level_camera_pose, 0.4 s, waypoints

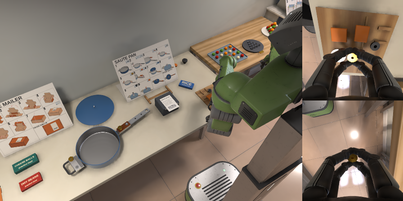R 770 1163 1200, 1 100 0, -33 0 94, 0, tips 19 -3 147, 18 3 147, -18 3 146, -18 -3 147. L 417 1162 1030, 0 100 0, -55 0 84, 0, tips 18 5 146, 18 -6 146, -18 -6 146, -18 6 146. Base. Camera 2041, -3 77 64, 100 3 0
R692791550501600500467500594000t500500500i500500500m500500500r500500500 L604790508500600500445500584000t500500500i500500500m500500500r500500500 B500500500

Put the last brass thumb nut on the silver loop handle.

R686790547500600500445500584000t499503499i500496498m500497499r500504498 L601782506500600500427500568000t500490495i500516492m500516492r500484492
